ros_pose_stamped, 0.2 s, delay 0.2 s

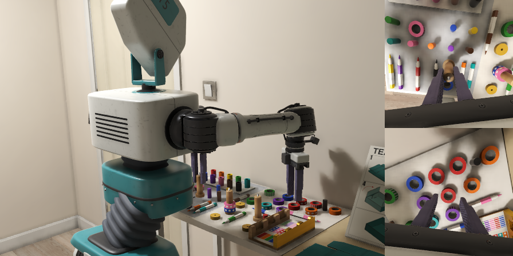R 580 -155 54, -1 0 -100, -49 -87 0, 52. L 400 157 90, 0 1 -100, 26 -97 -1, 23. Base. Camera -676 -1018 618, 65 73 -20, 74 -67 -4
right_pose: {position: {x: 0.5804, y: -0.1548, z: 0.0544}, orientation: {x: -0.967, y: 0.254, z: 0.004, w: 0.001}}
right_gripper: {position: 0.0523}
left_pose: {position: {x: 0.3998, y: 0.1566, z: 0.0897}, orientation: {x: -0.991, y: -0.130, z: 0.002, w: 0.003}}
left_gripper: {position: 0.0228}
base: {forward: 0.0000, left: 0.0000, turn_left: 0.000}

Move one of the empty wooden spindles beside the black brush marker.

right_pose: {position: {x: 0.5814, y: -0.1532, z: 0.0413}, orientation: {x: -0.966, y: 0.258, z: 0.001, w: -0.001}}
left_pose: {position: {x: 0.3998, y: 0.1567, z: 0.0897}, orientation: {x: -0.992, y: -0.130, z: 0.002, w: 0.003}}
left_gripper: {position: 0.0168}
